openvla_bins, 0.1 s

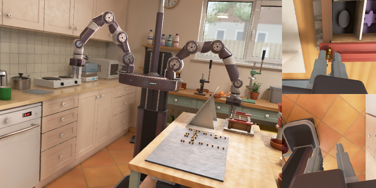R -447 -121 1694, -10 98 17, -93 -15 34, 27. L 614 145 1652, -10 98 18, 83 19 -53, 13. Base. Camera 486, 10 -98 -18

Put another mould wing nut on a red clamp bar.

128 128 128 128 128 128 73 127 126 126 126 129 127 36 128 128 128
